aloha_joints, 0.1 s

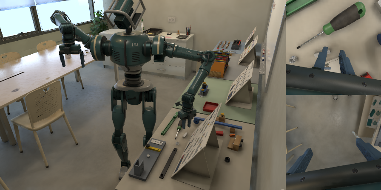R joints -20 138 36 107 -45 84 -142, 389 -253 485, 0 0 -100, 0 100 0, 110. L joints 49 81 -91 107 -111 53 -111, 306 420 52, 0 0 -100, -58 81 0, 30. Torso joints 495. Base. Camera 1547 382 925, -87 -17 -46, -18 98 -3
[0.859, 1.422, -1.592, 1.874, -1.942, 0.927, -1.937, 0.27, -0.343, 2.407, 0.637, 1.862, -0.789, 1.470, -2.475, 1.00, 0.495, 0.000, 0.000, 0.000]

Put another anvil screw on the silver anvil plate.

[0.805, 1.584, -1.608, 1.906, -1.887, 0.822, -1.930, 0.27, -0.342, 2.407, 0.637, 1.863, -0.790, 1.470, -2.474, 1.00, 0.495, 0.000, 0.000, 0.000]
